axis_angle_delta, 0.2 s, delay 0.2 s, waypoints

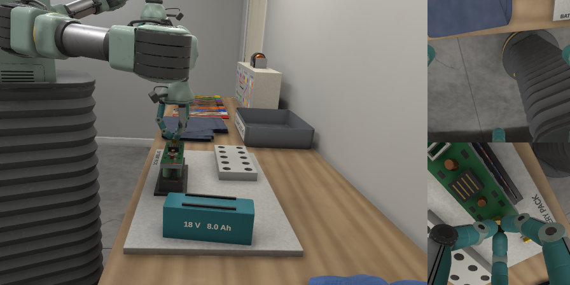R 384 -265 120, 0 1 -100, 0 100 1, 7, tips 0 -10 144, 13 4 145, -9 7 144. L 440 103 331, 0 0 -100, 0 -100 0, 142, tips 0 82 147, 71 -41 147, -71 -41 147. Base. Camera 60 -1074 379, 46 83 -30, 88 -47 6

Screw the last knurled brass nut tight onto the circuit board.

right position: 0.0 -2.0 1.8; rotation: -0.04 -0.06 1.00 7.2; gripper: 3.0; thumb: 0.0 -1.4 0.3; index: 0.8 0.8 0.2; middle: -1.2 0.5 0.2
left position: 0.0 0.0 0.0; rotation: -0.51 -0.85 0.12 0.1
base: 0.0 0.0 0.0
